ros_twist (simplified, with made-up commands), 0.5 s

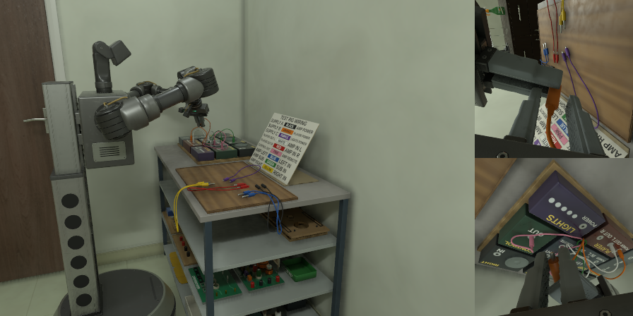R 498 177 222, 31 44 -84, -82 58 0, 12. L 512 202 228, -2 -90 -43, 29 41 -87, 28. Base. Camera 39 -1516 501, 35 90 -26, 93 -36 0

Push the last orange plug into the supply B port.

right_twist: {linear: {x: 0.000, y: 0.001, z: 0.000}, angular: {x: 0.00, y: 0.00, z: 0.00}}
right_gripper: {position: 0.000}
left_twist: {linear: {x: 0.001, y: 0.000, z: 0.000}, angular: {x: 0.00, y: 0.00, z: 0.00}}
left_gripper: {position: 0.000}
cmd_vel: {linear: {x: 0.000, y: 0.000}, angular: {z: 0.000}}
